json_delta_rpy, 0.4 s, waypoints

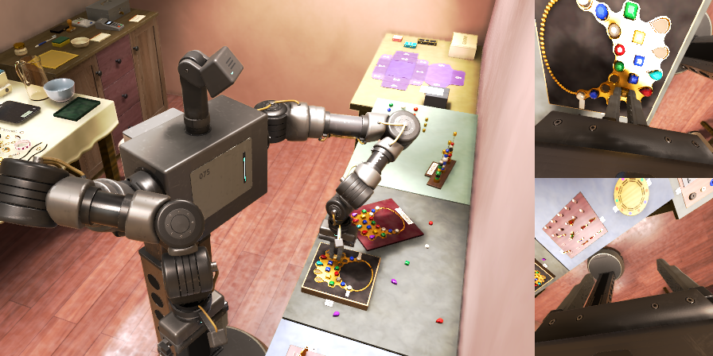R 446 -382 404, 0 0 -100, 0 -100 0, 110. L 315 296 45, 0 0 -100, -94 -35 0, 12. Camera 898 -715 1206, -52 61 -60, 75 66 0

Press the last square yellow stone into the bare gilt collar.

{"right": {"position": {"x": 0.8, "y": 0.1, "z": -0.4}, "rotation": {"roll": 0.0, "pitch": 0.1, "yaw": -0.6}}, "left": {"position": {"x": 0.2, "y": -0.3, "z": -10.2}, "rotation": {"roll": -0.1, "pitch": -0.1, "yaw": 0.7}, "grip": 0.00}}
